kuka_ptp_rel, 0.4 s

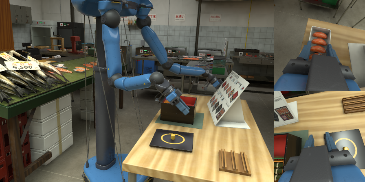R joints 15 1 106 23 -67 -31, 583 -266 948, 69 18 -70, 26 -97 0, 42. L joints 31 26 58 23 -41 -32, 676 508 878, 73 13 -67, 18 -98 0, 55. Torso joints 741. Base. Camera 894 -1407 1345, -45 86 -25, 88 47 2

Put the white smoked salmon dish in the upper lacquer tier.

L: PTP_REL {A1 2.79, A2 -7.97, A3 21.70, A4 2.37, A5 -16.14, A6 -2.92}
L: GRIP(57.7)
